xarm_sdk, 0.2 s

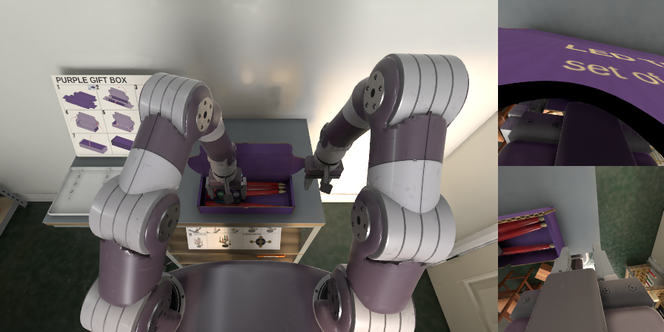R 401 -204 117, 1 1 -100, 1 -100 -1, 40. L 407 70 48, 0 0 -100, -1 -100 0, 94. Base. Head 0 55. Camera 15 -1 773, 57 0 -82, 0 -100 0
right.set_servo_cartesian([401.1, -203.7, 117.3, -179.5, -0.3, 0.4])
right.set_gripper_position(363)
left.set_servo_cartesian([406.6, 70.2, 47.9, -180.0, -0.1, -0.5])
left.set_gripper_position(850)
base.move(0.0, 0.0, 0.0)
head.move(0.1, 55.0)

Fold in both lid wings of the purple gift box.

right.set_servo_cartesian([401.2, -199.7, 142.5, -181.2, -3.7, 12.4])
right.set_gripper_position(368)
left.set_servo_cartesian([405.0, 78.0, 82.2, -179.7, -1.0, -3.8])
left.set_gripper_position(838)
base.move(0.1, 0.0, 0.0)
head.move(0.1, 55.1)
